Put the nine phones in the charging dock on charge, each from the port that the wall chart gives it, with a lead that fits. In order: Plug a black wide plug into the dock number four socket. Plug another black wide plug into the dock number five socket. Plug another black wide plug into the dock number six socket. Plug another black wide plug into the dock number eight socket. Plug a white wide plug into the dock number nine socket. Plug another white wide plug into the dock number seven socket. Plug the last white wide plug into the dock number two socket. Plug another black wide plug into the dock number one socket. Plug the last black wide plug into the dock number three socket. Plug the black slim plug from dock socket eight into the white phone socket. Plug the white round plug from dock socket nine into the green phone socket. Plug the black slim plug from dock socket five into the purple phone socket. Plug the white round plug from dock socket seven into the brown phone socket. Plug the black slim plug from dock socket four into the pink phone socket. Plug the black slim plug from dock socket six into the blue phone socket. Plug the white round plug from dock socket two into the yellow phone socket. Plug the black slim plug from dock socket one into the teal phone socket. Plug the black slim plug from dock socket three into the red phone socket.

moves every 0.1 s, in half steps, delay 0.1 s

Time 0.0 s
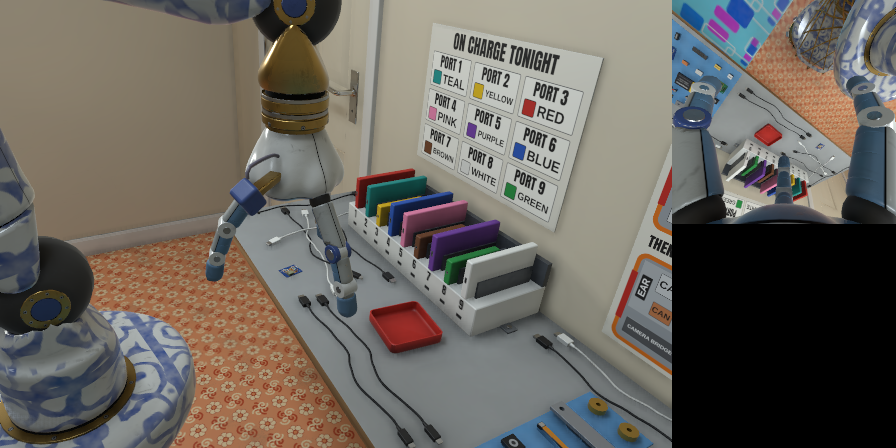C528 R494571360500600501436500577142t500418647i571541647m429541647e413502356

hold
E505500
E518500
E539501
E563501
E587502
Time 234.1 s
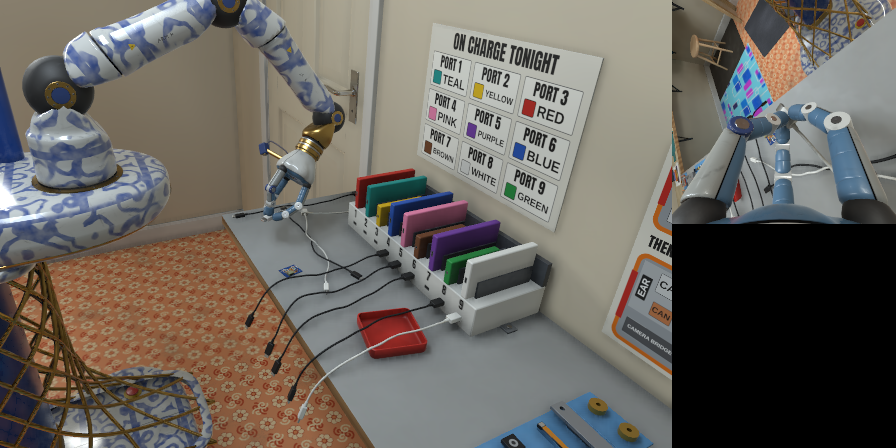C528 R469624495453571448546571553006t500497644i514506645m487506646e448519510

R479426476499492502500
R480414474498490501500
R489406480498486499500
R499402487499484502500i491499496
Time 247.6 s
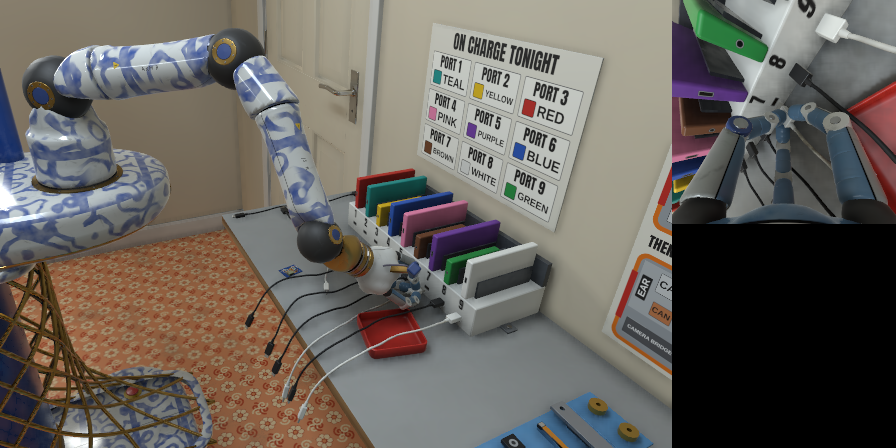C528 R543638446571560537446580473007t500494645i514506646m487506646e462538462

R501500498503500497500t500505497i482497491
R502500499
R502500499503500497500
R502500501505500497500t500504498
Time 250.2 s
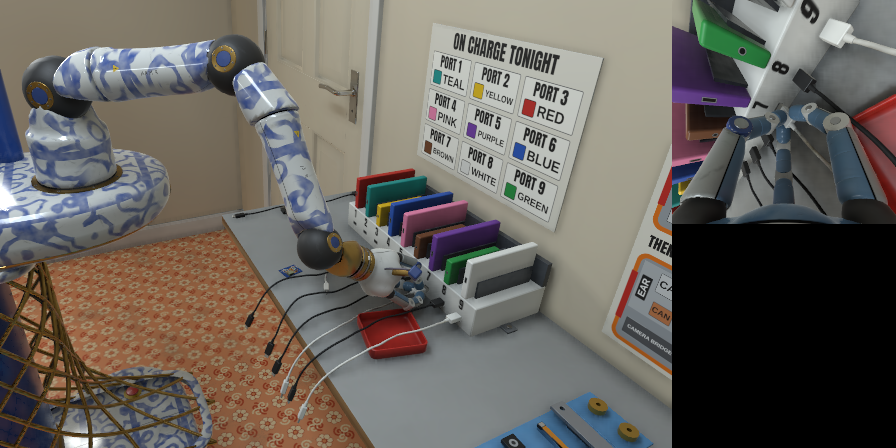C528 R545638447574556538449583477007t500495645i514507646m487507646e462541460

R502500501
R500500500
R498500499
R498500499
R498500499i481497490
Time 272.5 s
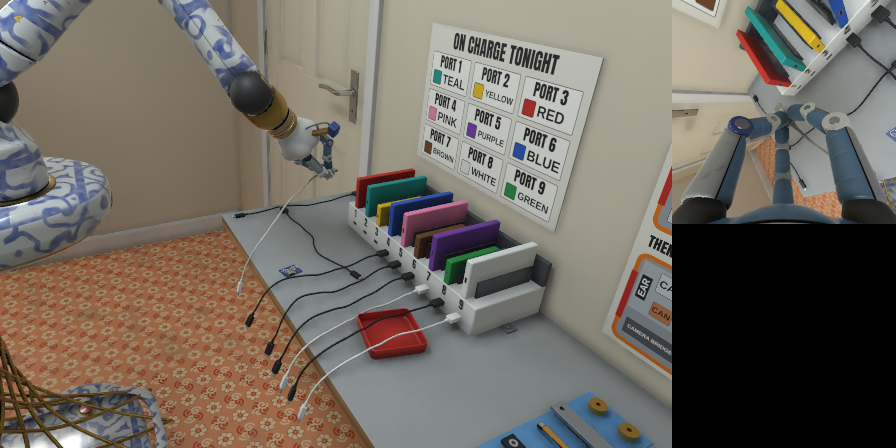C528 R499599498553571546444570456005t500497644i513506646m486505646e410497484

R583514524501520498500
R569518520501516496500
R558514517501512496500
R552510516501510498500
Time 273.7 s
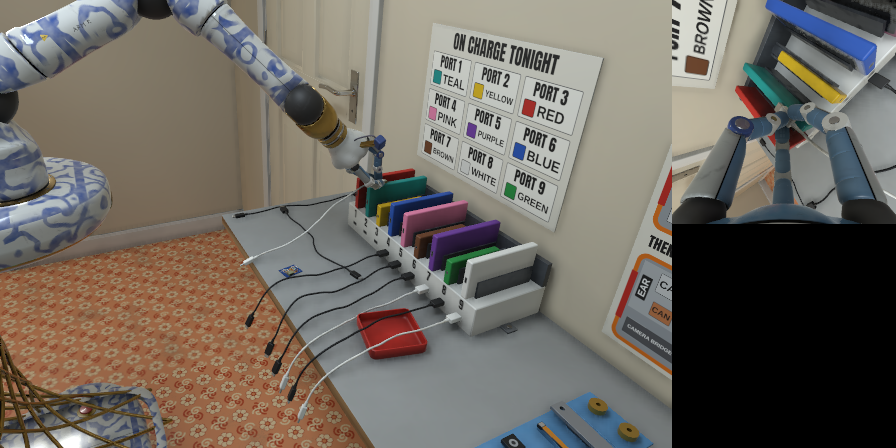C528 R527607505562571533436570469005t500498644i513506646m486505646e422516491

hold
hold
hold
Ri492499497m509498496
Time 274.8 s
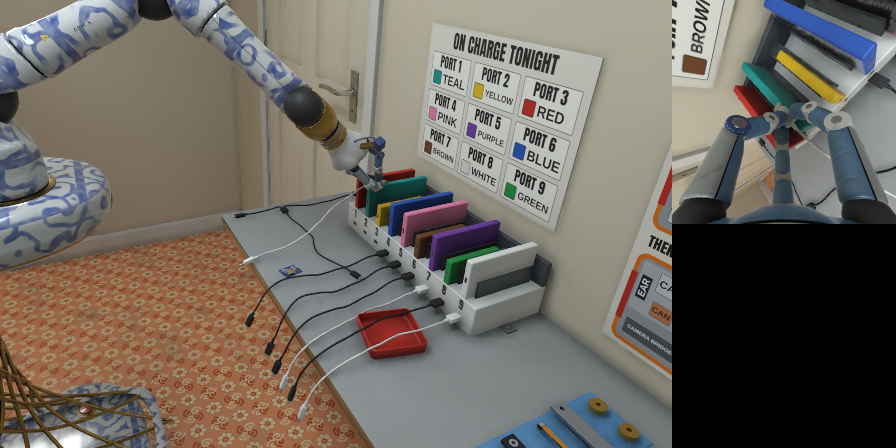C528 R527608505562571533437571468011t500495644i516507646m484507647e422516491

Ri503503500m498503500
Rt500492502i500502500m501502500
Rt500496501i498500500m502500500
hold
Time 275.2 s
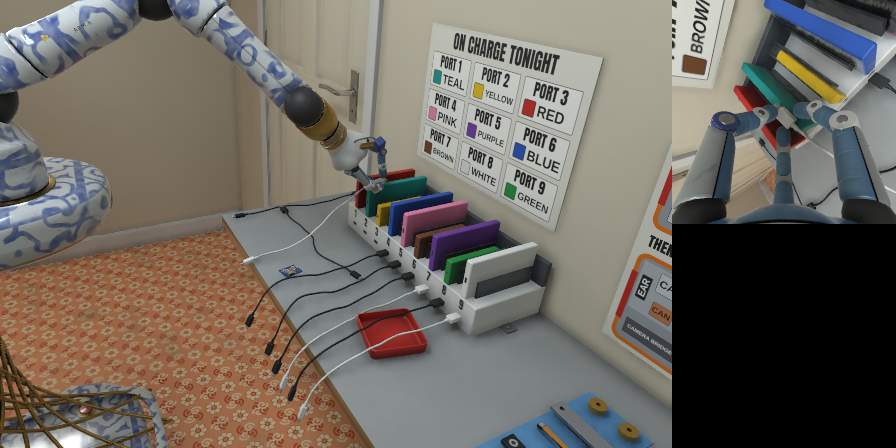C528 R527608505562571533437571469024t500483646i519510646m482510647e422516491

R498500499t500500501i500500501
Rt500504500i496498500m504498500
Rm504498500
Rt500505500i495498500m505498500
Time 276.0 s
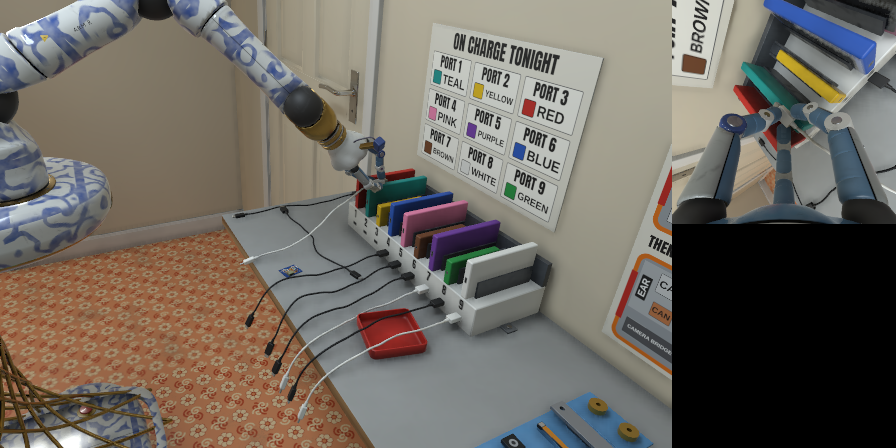C528 R527608505562571533437571469015t500489646i516508647m485508647e422516491

Rt500505500
Rt500505500
Rt500503498i495497498m506497497
Rt500504496i491495496m510494495
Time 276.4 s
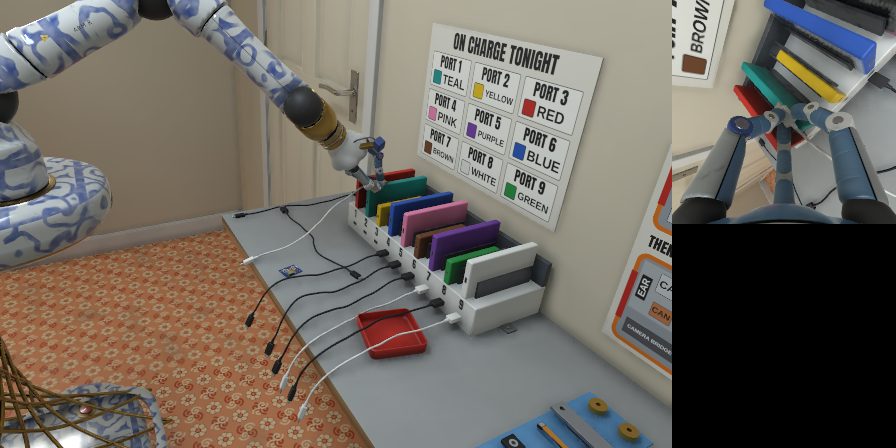C528 R527608505562571533437571469012t500493647i516509647m485509647e422516491

Rt500503497i492496496m509495496
Rt500504498i491497496
Rt500504498i490497496m509496496
Rt500505497i489496495m511496495
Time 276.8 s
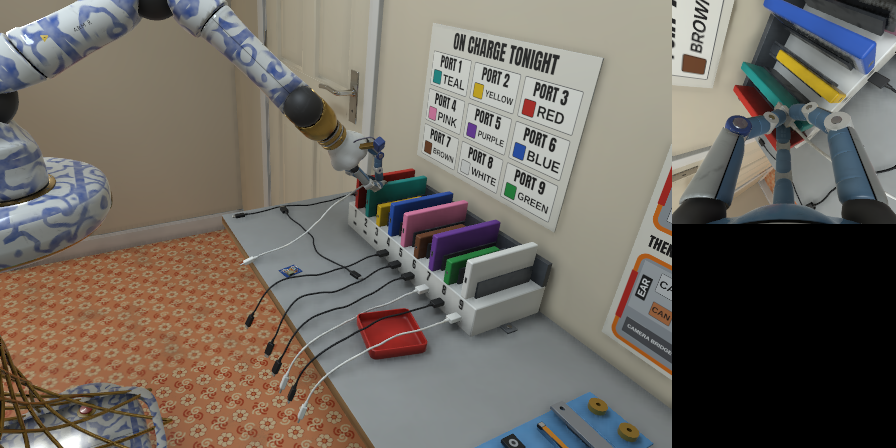C528 R527608505562571533437571469008t500494645i515507646m487506646e422516491

Rt500505497i488496494m512495494
Rt500506497i487495494m513495493
R500498500t500505498
R500494500
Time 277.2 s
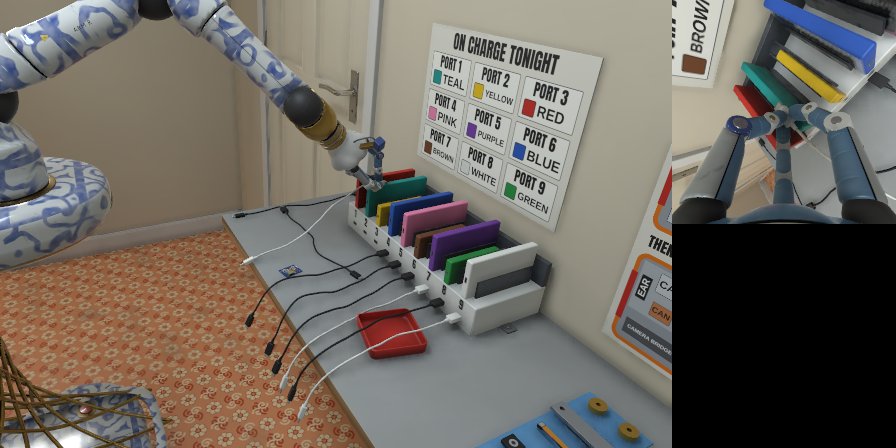C528 R527608505562571533437571469007t500495645i514507646m487506646e422516491

R500488500
R500482500
R486486492
R467494483i487496493m513496493
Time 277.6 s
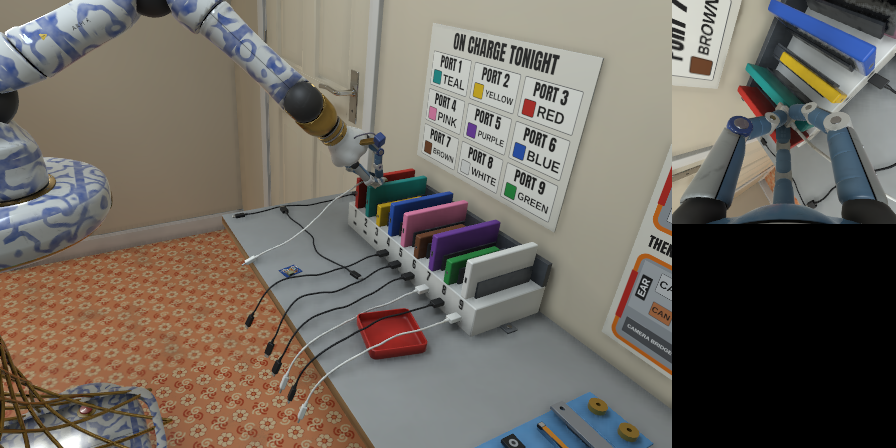C528 R527605505562571533437571468007t500495645i514507646m487506646e421515491

R447502474
R434512468501500498500
R443542475503500497500e492500514
R465580485504500493500
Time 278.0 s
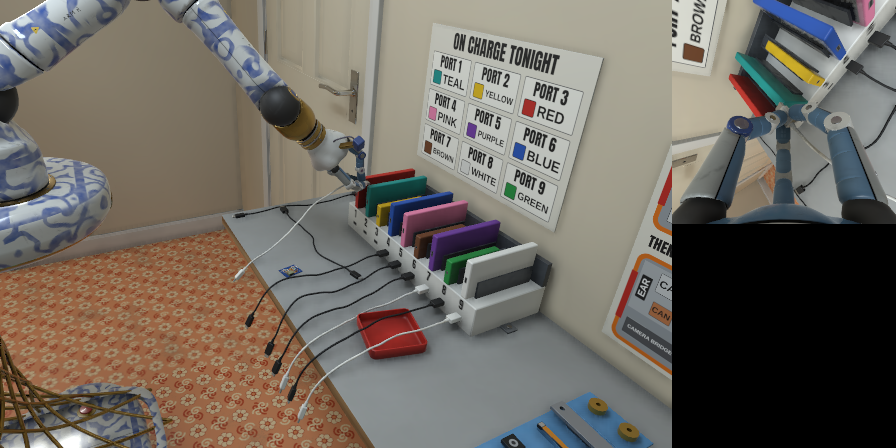C528 R515607499564570534438572469007t500496645i514507646m487506646e417508490

R486602492505500489500t500504498i486496494
R495602497505500487500
R500588500505500487500
R503572503504500491500i486496493m514497494
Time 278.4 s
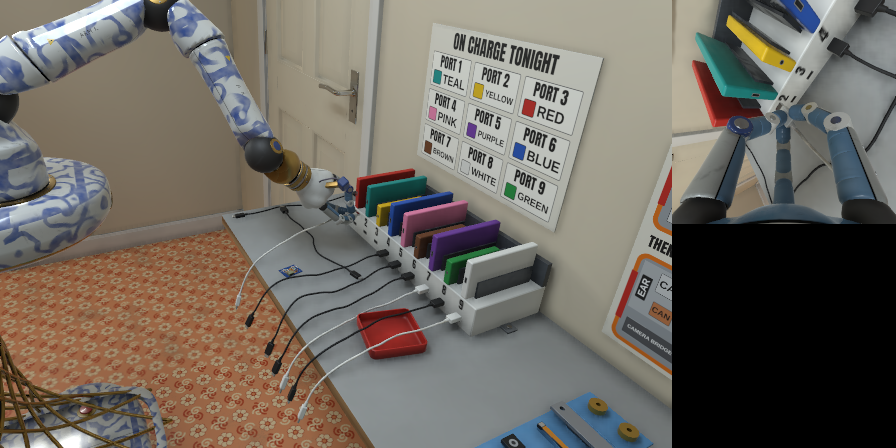C528 R512627498569563536443577472007t500496645i514507646m487506646e422522496

R509556504503500495500
R515544506
R513528507t500503498m514496493
hold
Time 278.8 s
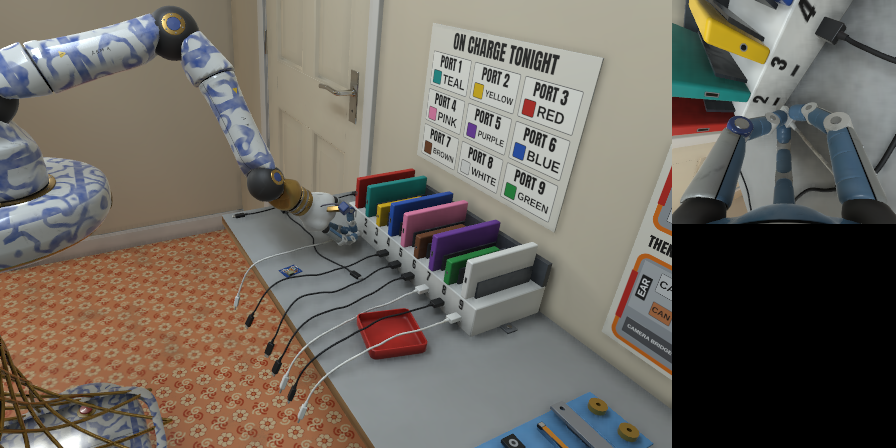C528 R515638499571560537446580473007t500496645i514507646m487507646e426535498

hold
R498500499
hold
Ri485497493
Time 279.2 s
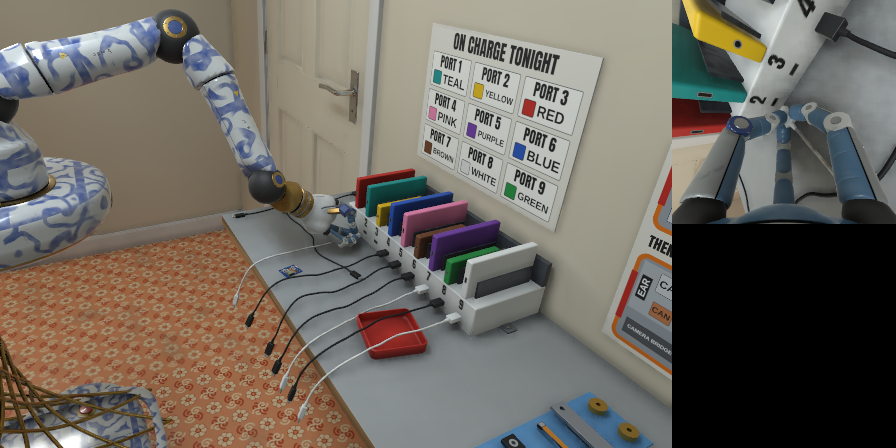C528 R515639499571560537446580474007t500496645i514507646m487507646e427536498

Rt500502499
hold
Ri484496492m515496492
R502498499501500498500t500504498i483495491m517495491
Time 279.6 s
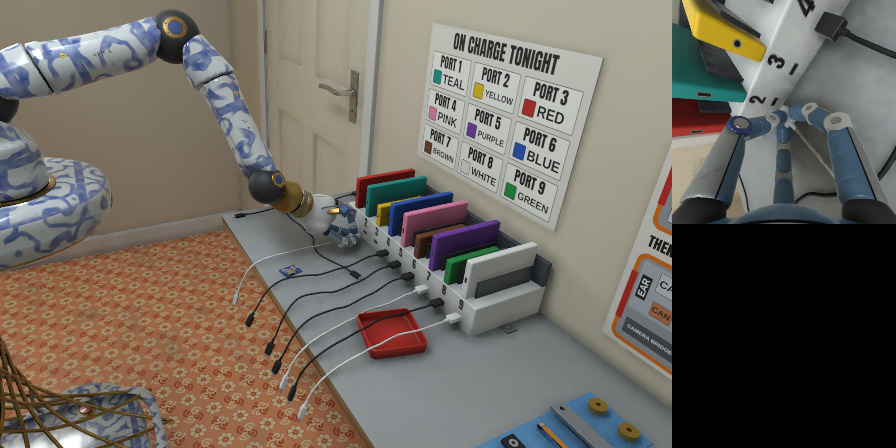C528 R515639499571560537446580474007t500495645i514507646m487507646e427536498

hold
R502498501501500498500i482495491
R502496501501500496500
hold
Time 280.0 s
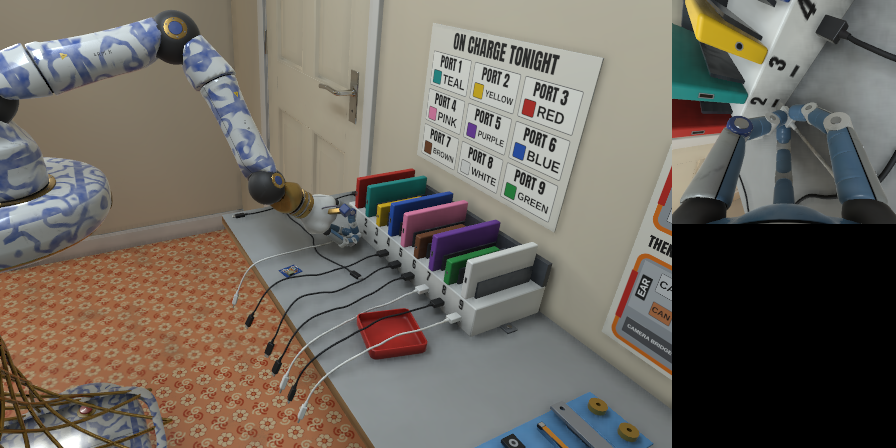C528 R516638499572559537447581474007t500496645i514507646m487507646e427536498

R502498501501500496500
R502496501
R502496501502500499500
R502498501502500499500i482496491m518495491
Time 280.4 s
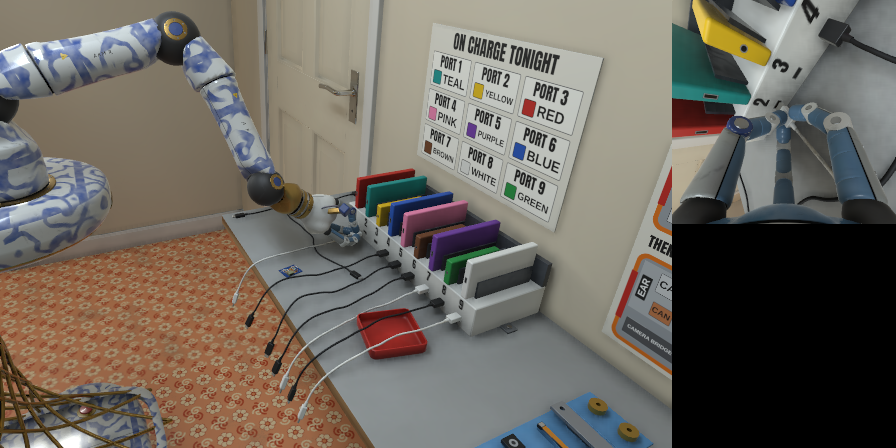C528 R516638499573557537449582474007t500496645i514507646m487507646e427537499

R502500501t500503498
R504500501m517495491
hold
R502500501
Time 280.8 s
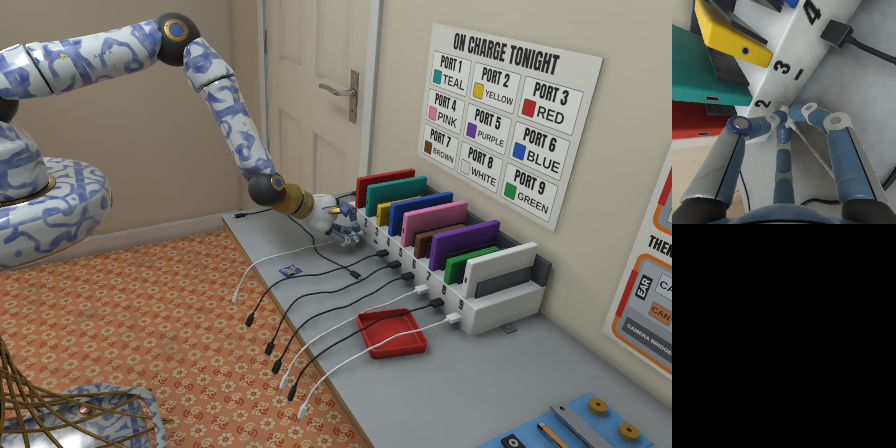C528 R517638499573557538449582475007t500496644i514507646m487507646e427537498

R499500502t500503499
R499502502
hold
Ri482496490m518496490
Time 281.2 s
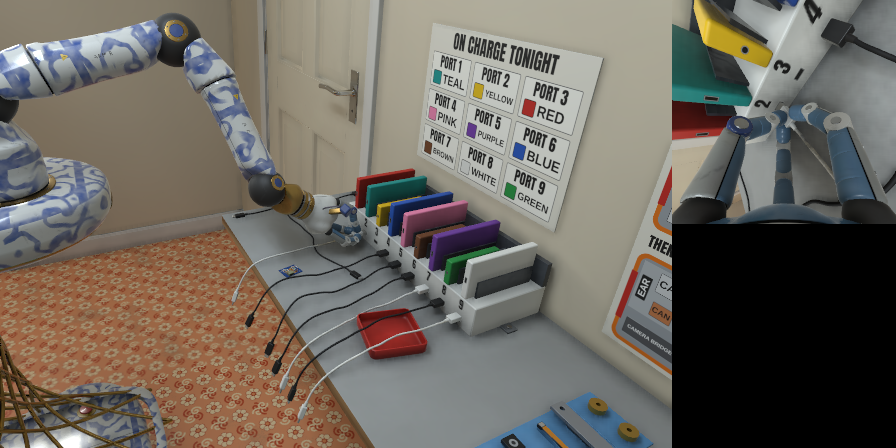C528 R517638500573557538449582475006t500496645i514507646m487506646e427538499

R499502502t500502499i482495490
Ri484495491
R502500501i485495492m516496492
R502498499
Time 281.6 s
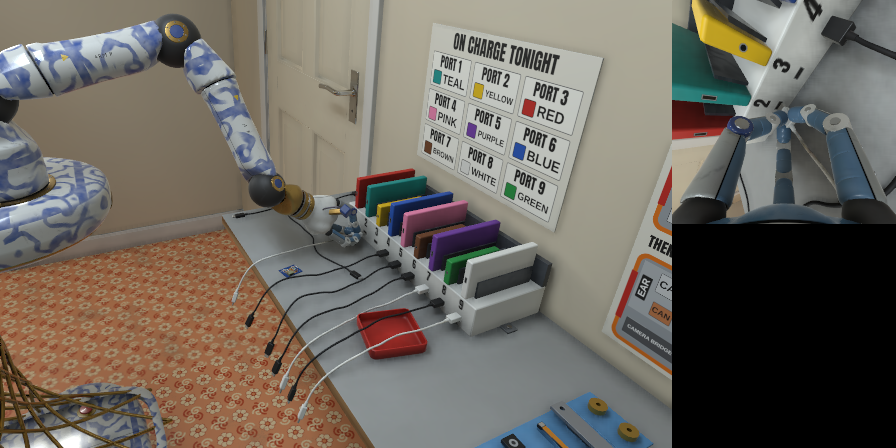C528 R517638500573557538449582475004t500496645i512507645m488506646e427538499

R502498501
R504498501i484496491m517496491
R506498502
R506498502t500501499
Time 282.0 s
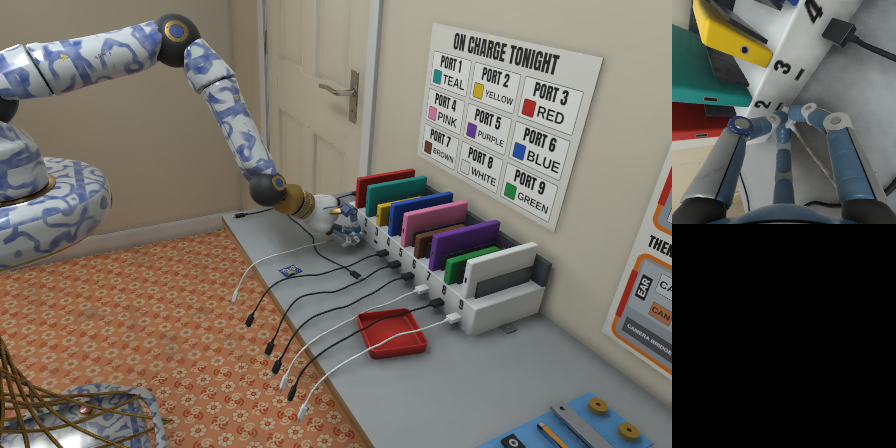C528 R517638500573557538449582475005t500496645i513507645m488506646e427538499

hold
hold
R498500499m518496491
R493500496t500500501m517497491
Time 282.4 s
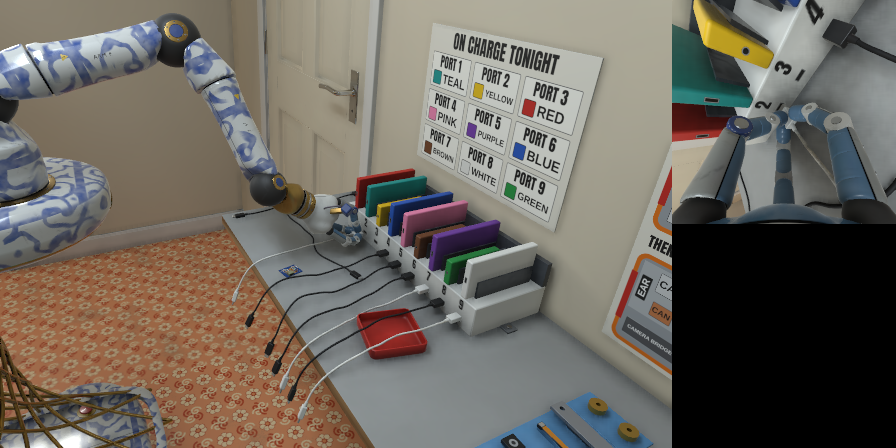C528 R517638500573557538449582475006t500496644i513507645m487507646e427538498

R489500495i484497492m517497492
R487498495
R491498496m516498492
R497500497t500500499
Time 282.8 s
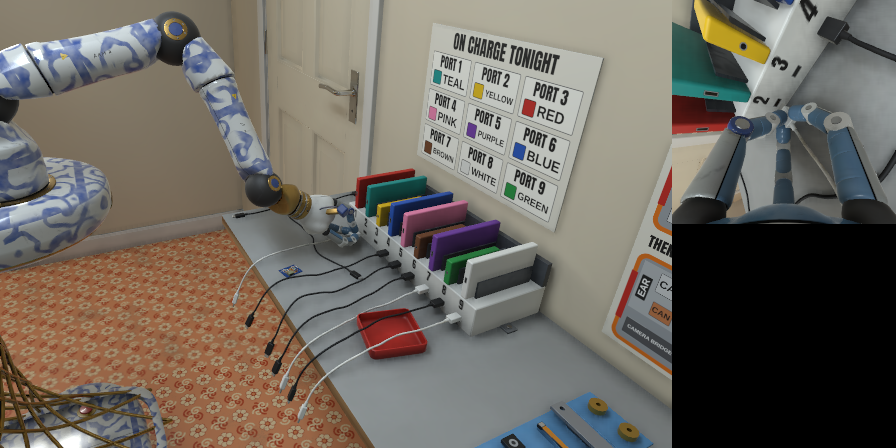C528 R515638499573557538449582475007t500496645i514507645m487507646e427537499

hold
Ri485497493
hold
hold
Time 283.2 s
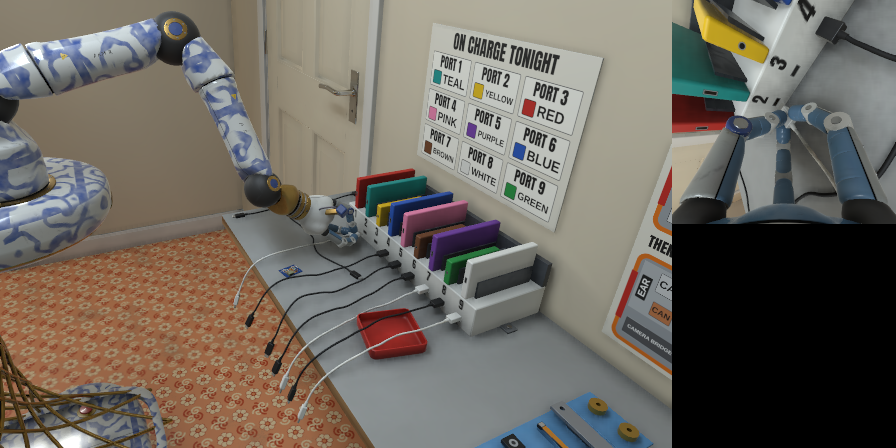C528 R515638499573557538449582475007t500495645i514507645m487507646e427537499

hold
hold
Rt500501500i482496491m518496491
R502500501501500498500m519496490
R502500501501500496500
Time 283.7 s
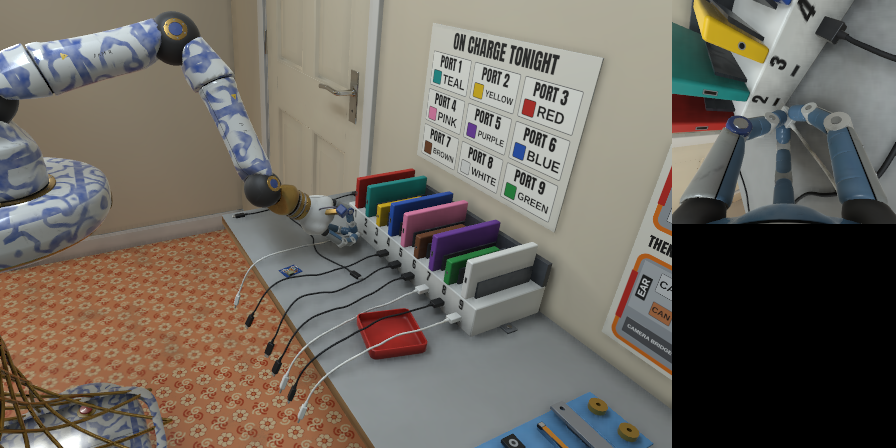C528 R515638499573557538449582475007t500495645i514506645m487506646e427537499

R502498501503498497500
R502498501
R502500499501498498500
R502500499501498496500
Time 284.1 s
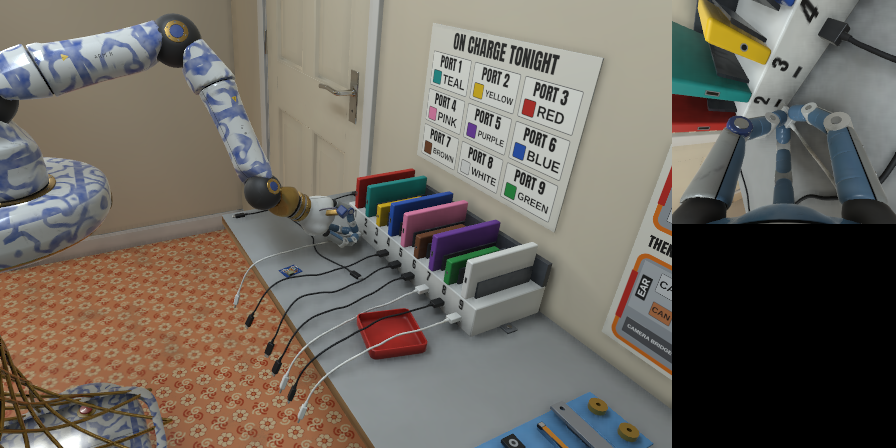C528 R515638499574555539451584476007t500496645i514506645m487506646e427538499

Ri482497491
R502500501503500497500
R504500501
R504500501502498499500
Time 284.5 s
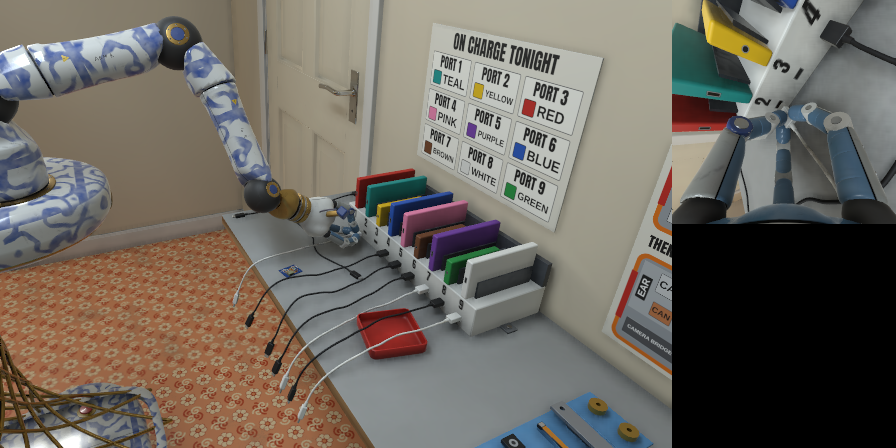C528 R516638499575552541453585476007t500496645i514507645m487506646e427539498

R502498501502498499500
R502498501m519497490
R503498503501500498500
R503500503
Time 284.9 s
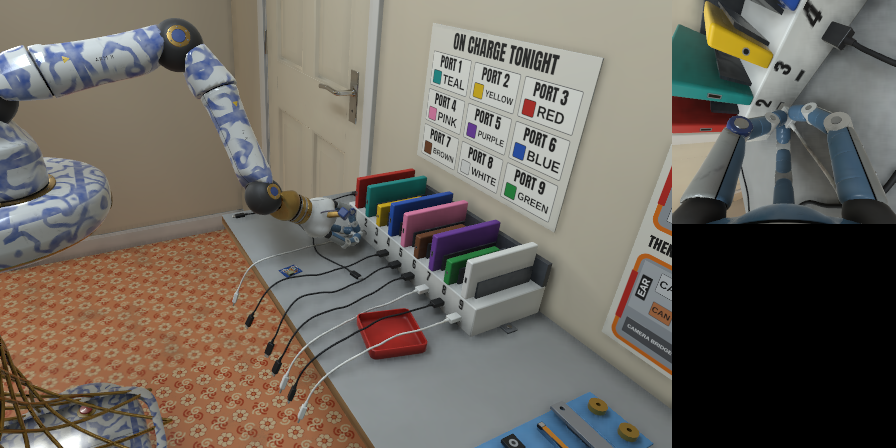C528 R517638499575551542454586477007t500496645i514507645m487506646e428540498

hold
hold
R500502500
hold
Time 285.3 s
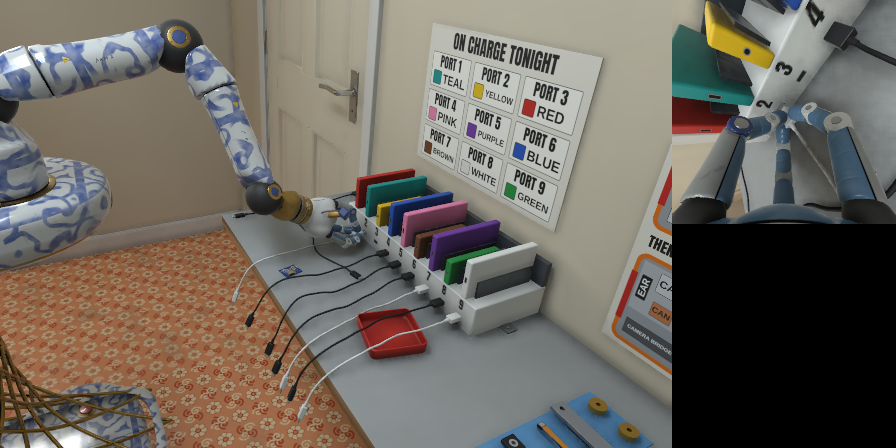C528 R517638499575551542455586477007t500496645i514507645m487506646e428540498

R501502502
hold
hold
hold
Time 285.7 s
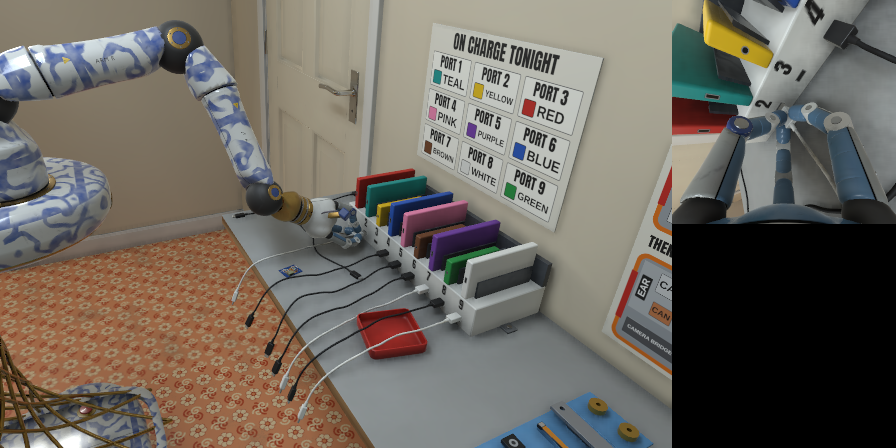C528 R517638499575551542455586477007t500496645i514507645m487506646e428541498

R502500501
hold
R504498501
hold
R505498503
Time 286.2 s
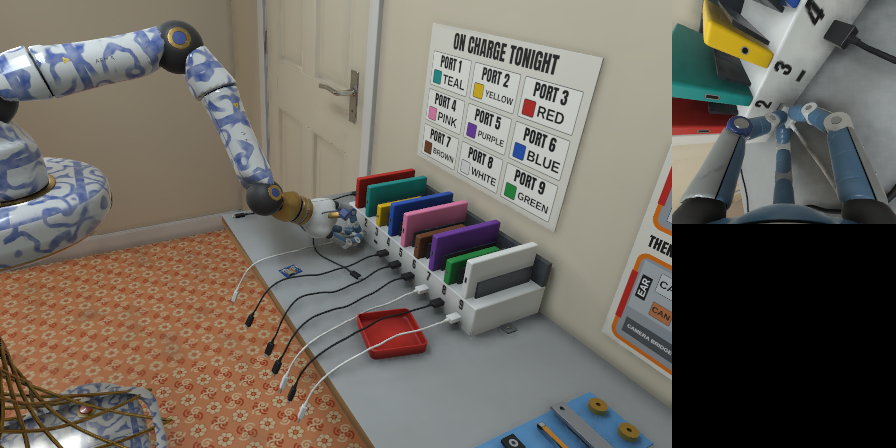C528 R517638499575551542455586477007t500496645i514507645m487507646e428541498

hold
hold
R504500501
hold
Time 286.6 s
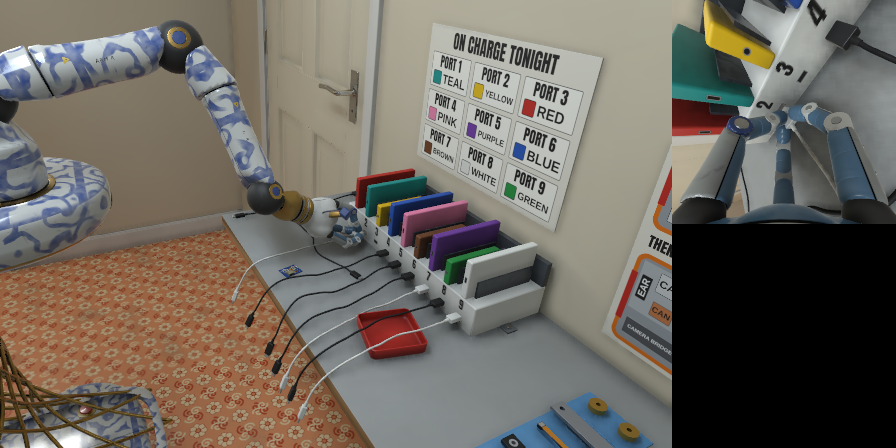C528 R517638500575551542454586477006t500496645i514507645m487507646e428541498

Rt500503499i477494487m523494487
Rt500509495i471490481m529490480
Ri471490480m530490479
R505500503t500508495i470490480
R507500504i472491481m529491481
R509500504t500507496
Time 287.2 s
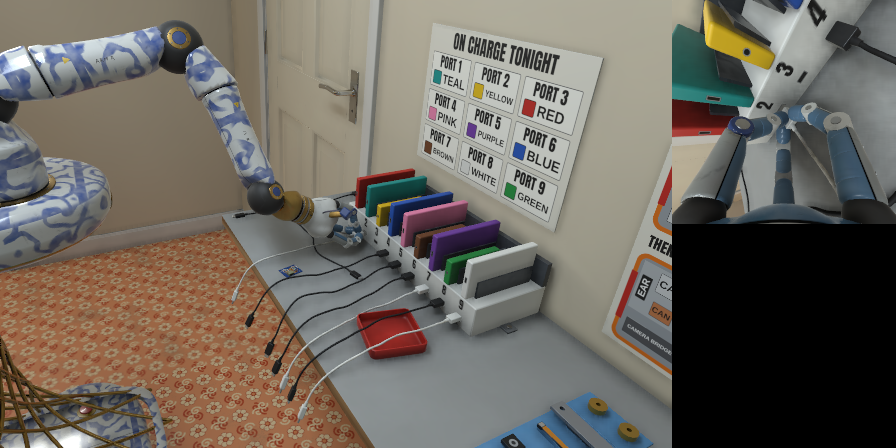C528 R518638500575551542454586477005t500498644i513506645m488506645e428541498

R511500505
R511500505t500506496
R511500505
R513500505
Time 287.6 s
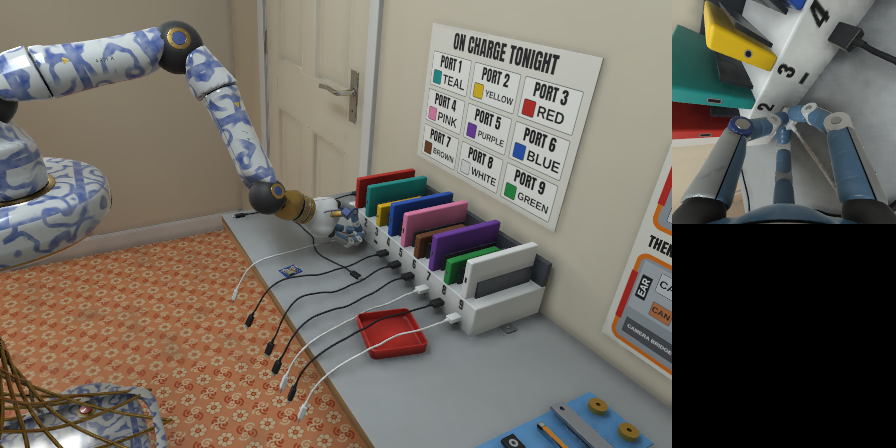C528 R518638500575551542454586477005t500498644i513506645m488507645e428541498

R515502506t500506497i472492482
R514502508
R516502508
R513500505t500505497
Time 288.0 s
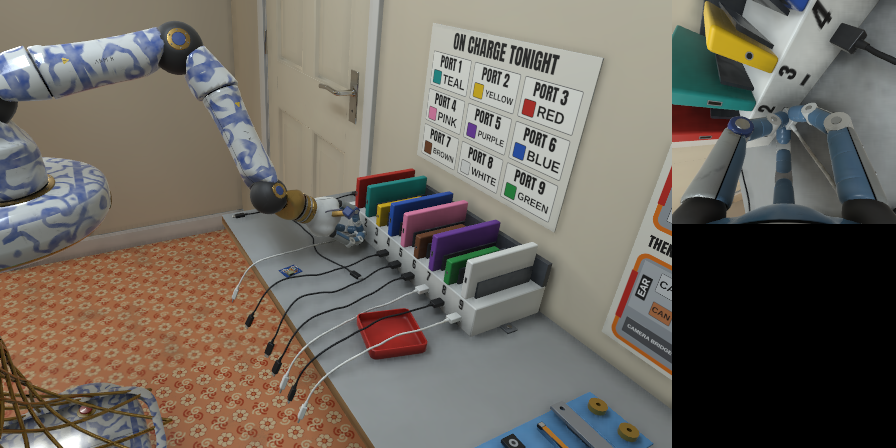C528 R519638501575551542454586477005t500498644i513507645m488507645e428541498

R513500505
Ri472491481m530491480
R513500505t500504498
hold
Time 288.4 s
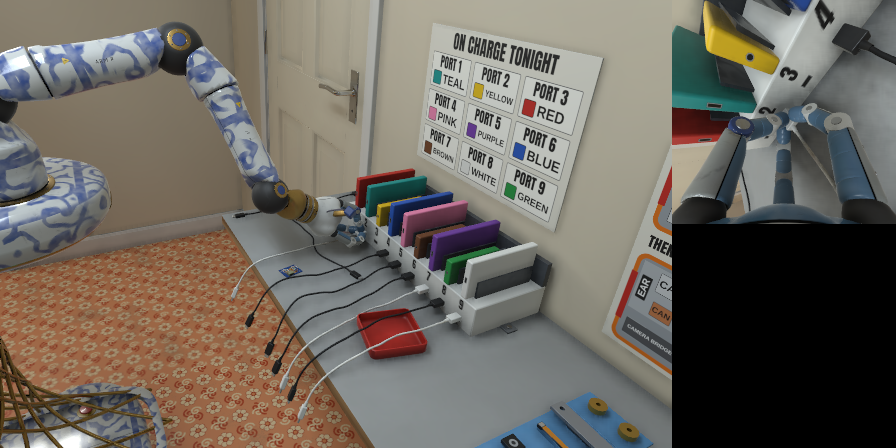C528 R520638501575551542454586477004t500498643i513507645m487507645e428541498

hold
R507500504t500512492i463485468m539484466
R504500501t500510494i469487477m533487475
R504500501t500503498i488495494m513495494
R504500501t500499500i500501500m500501500
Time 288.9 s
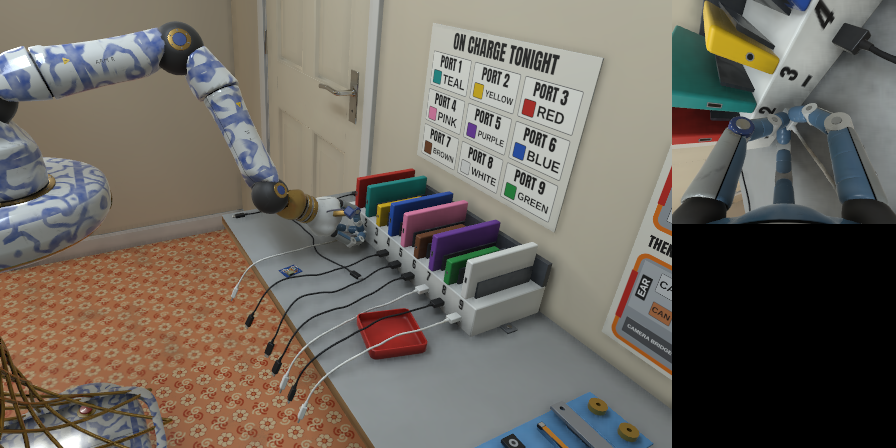C528 R519638501575551542454586477004t500499643i513507644m488507645e428541498

Rt500498500i501501500m499501500
Rt500498500i501501500m499501500
Rt500498501
hold
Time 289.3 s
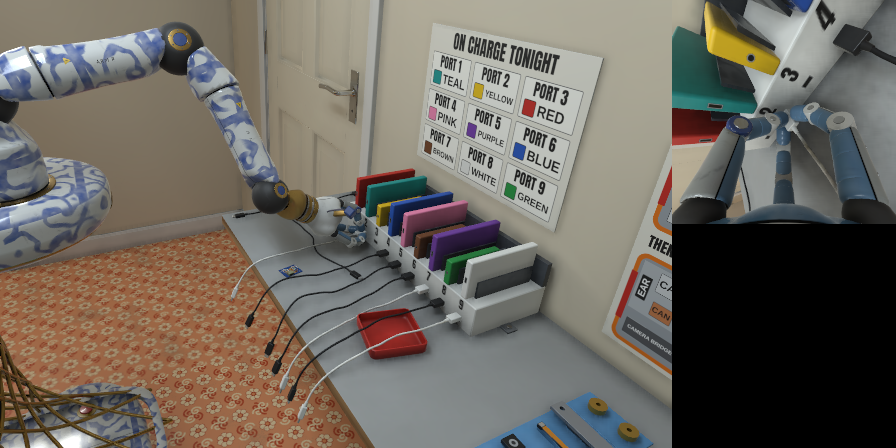C528 R520638501575551542455586477009t500497643i515508645m485508646e428541498

R499498498t500499500
R495494497
R489488495
R486484492t500498500i501501500m500501499
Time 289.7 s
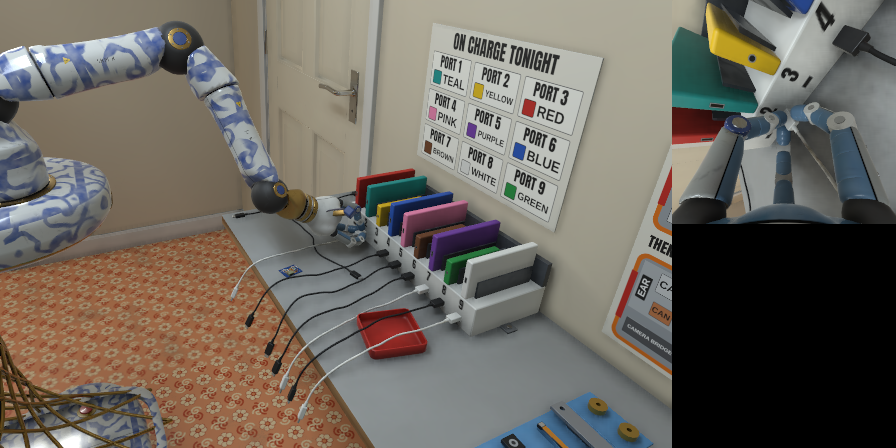C528 R519637500575551542455586477011t500495644i515509645m484508646e428541498

R484482492
R484480492t500494501i502501500m499501500
R486480492t500491502i501501501
R487484493t500491502i500500501m500500501
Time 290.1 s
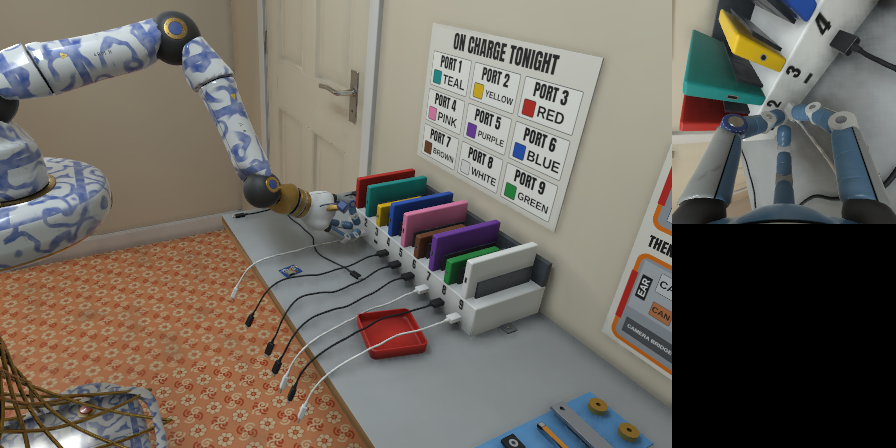C528 R516633499575551542455586477015t500491644i516509645m484509645e427537498

Rm501499501
R498498499t500497501i498499501
hold
hold
hold
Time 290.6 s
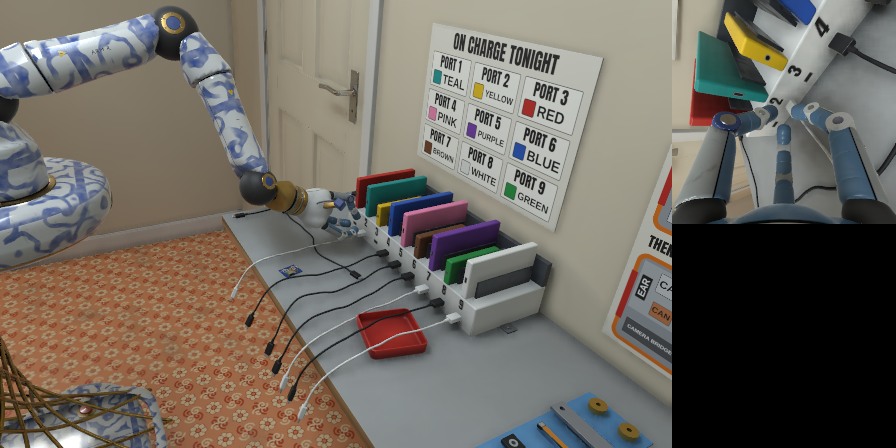C528 R514632498575551542455586477019t500483646i515509647m485509646e426535498

R493486496t500499500
R484472492
R476460488
R473454487t500497500i503501500m497502500
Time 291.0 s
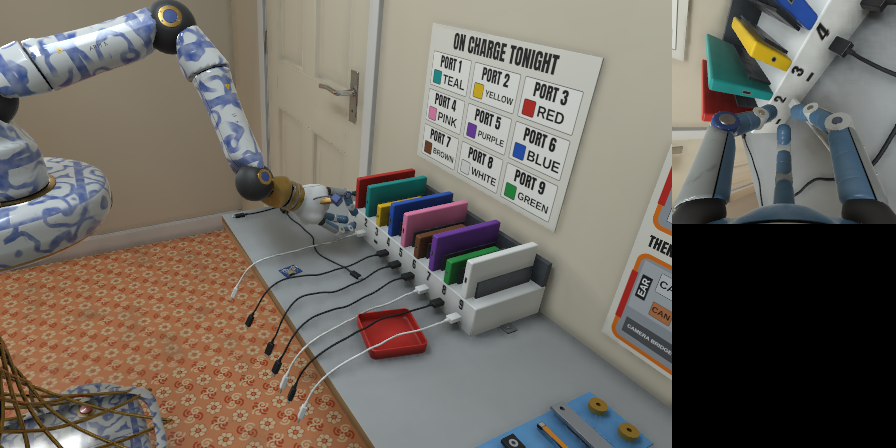C528 R512628497575551542455586477019t500482646i515509647m485508646e425532498

R473450485i503502500e482446491
R476448488
R482452491
R487462495
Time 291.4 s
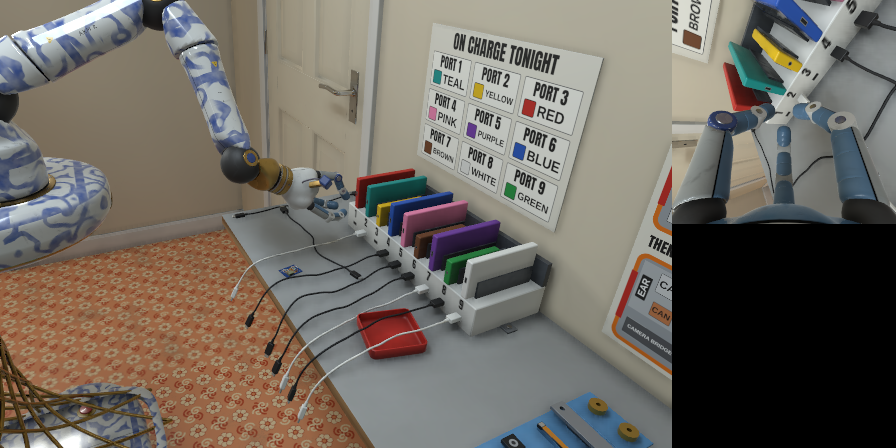C528 R507617494576551542455586477025t500480646i518510647m482510646e421521497

R493478496
hold
hold
hold
hold
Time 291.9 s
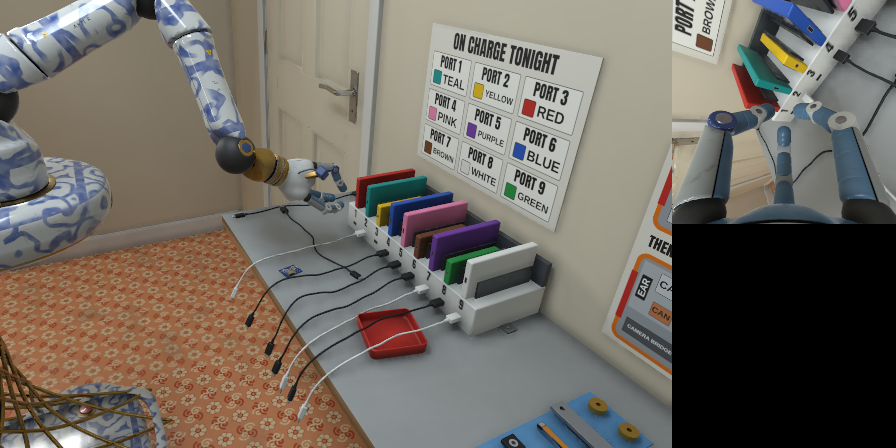C528 R505614493575551542455586477025t500479646i518511647m482510646e419517497

R500502508500496500500
R499504527499486502500
R499508551501474502500e509506490
R493512575501462504500e515510483
R484514591501448504500e520514480
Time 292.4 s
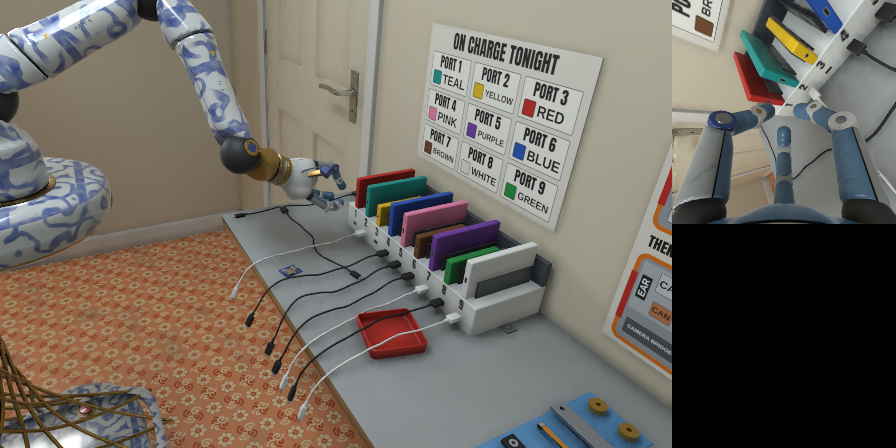C528 R505615500570551549456586473025t500479646i518511647m482510646e420518496

R473514603501438504500e523518477
R463512602501430504500e526522474
R453510591497424503500e527524470
R446508573495422503500e528526466
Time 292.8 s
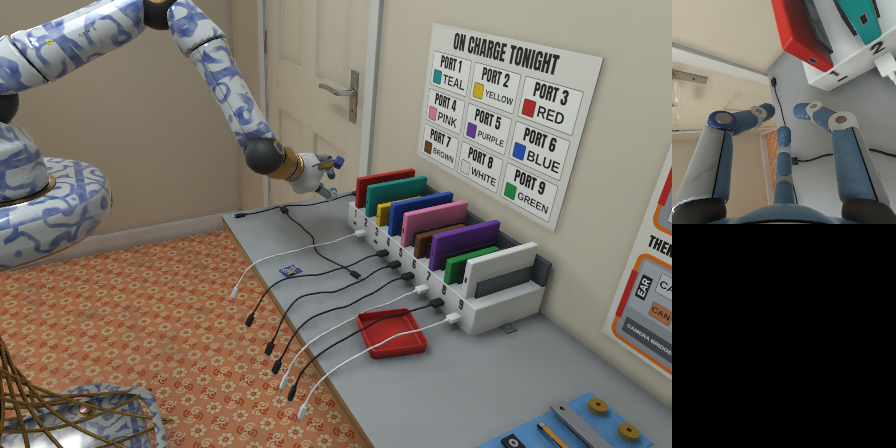C528 R499618521543553574469585457025t500479646i518511647m482510646e424521492

R444506549494422500500e526528463
R448504526490426499500e526528465
R458504501486430496500e523528467
R472504482483438493500e521524466
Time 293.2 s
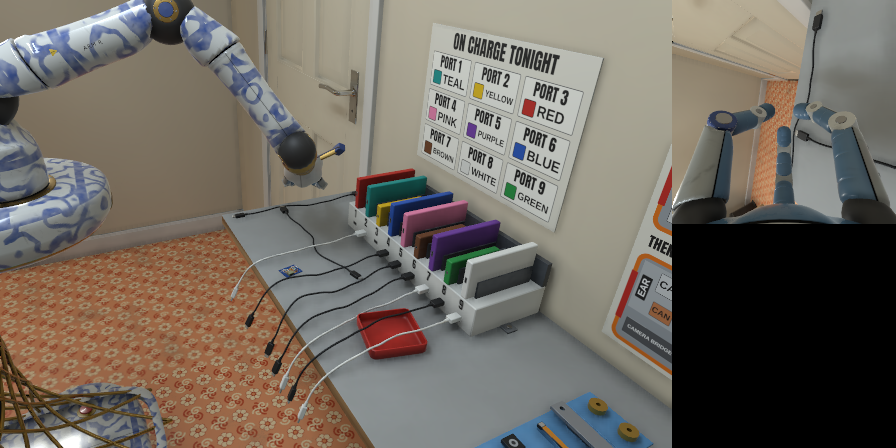C528 R486619533499557582497582443026t500479646i518511647m482510646e429526485

R481506468483448493500e517522467
R491504463483460493500e513516473
R499502465485470494500e511514480
R503502474489478495500e508512486
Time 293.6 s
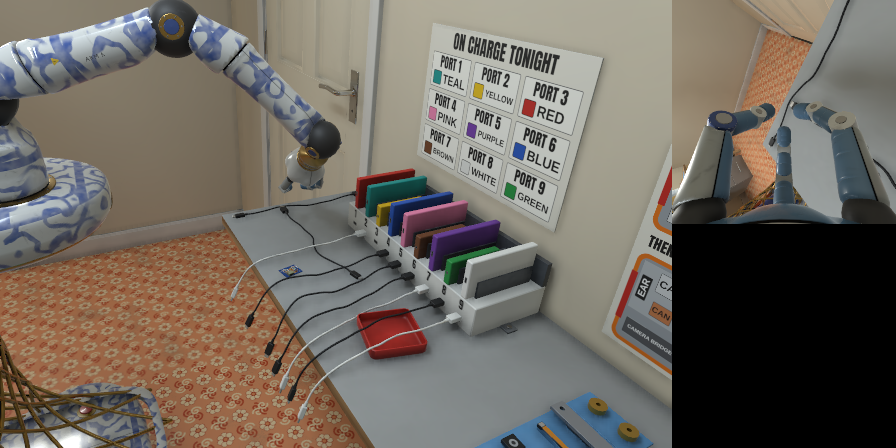C528 R481620527473567569524575438026t500479646i518511647m482510646e433530479

R502502486
R502500494498496499500
hold
hold
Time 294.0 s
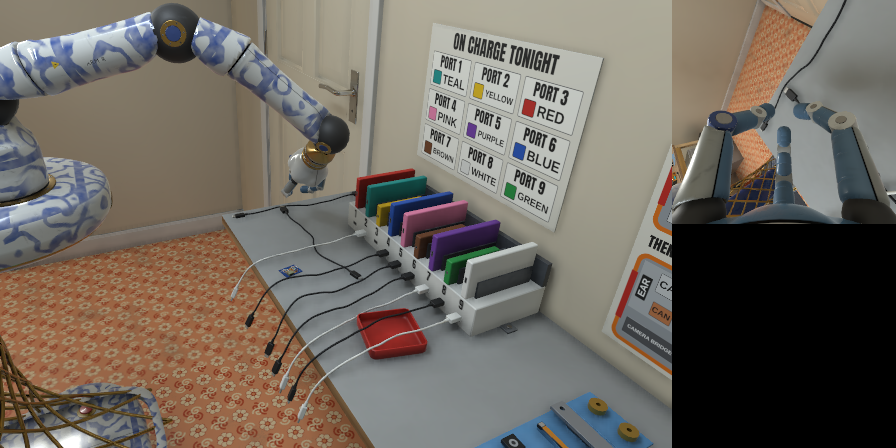C528 R481621523468571563532571437026t500479646i518511647m482510646e434532477

R495518503
R490534508501502502500
R488542515
R492538516
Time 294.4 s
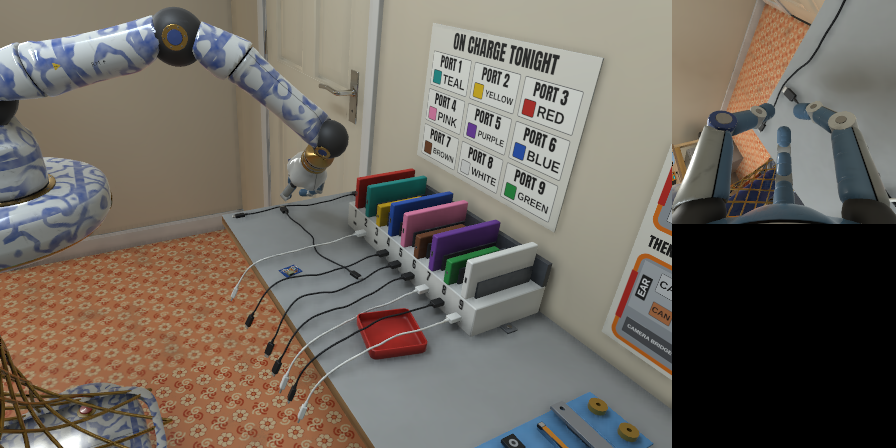C528 R480624524467570563532571437026t500479646i518511647m482510646e435534477

R495524511
hold
hold
hold
